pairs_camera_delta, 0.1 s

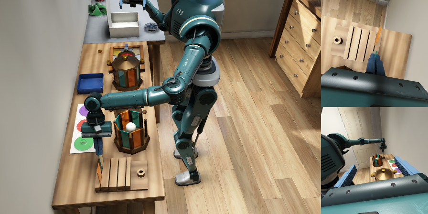R -149 -531 1502, 3 74 -68, -100 -3 -8, 110. L -243 177 1124, 2 94 34, -100 3 -4, 2. Base. Camera 1033, 0 -73 -69

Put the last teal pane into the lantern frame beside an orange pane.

R: position x=+0 y=+0 z=+0 | L: position x=-1 y=-33 z=-32 rotation rx=+0.0 ry=+0.7 rz=+1.4 grip=+2 | base forward=+0 left=+0 turn_left=+0.0
